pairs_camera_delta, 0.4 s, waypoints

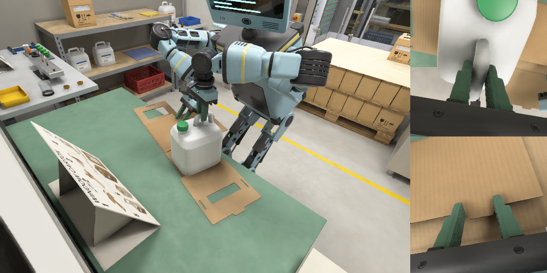R -123 -85 1159, -56 80 21, -54 -55 64, 39. L -12 -76 869, -6 79 61, -54 -54 64, 18. Base. Camera 1503, 4 -78 -63

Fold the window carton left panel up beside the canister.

R: position x=-13 y=-31 z=-43 rotation rx=-0.9 ry=-0.3 rz=-0.2 grip=-39 | L: position x=+0 y=+7 z=+5 rotation rx=+0.3 ry=-0.2 rz=-0.8 grip=-18 | base forward=+0 left=+0 turn_left=+0.0
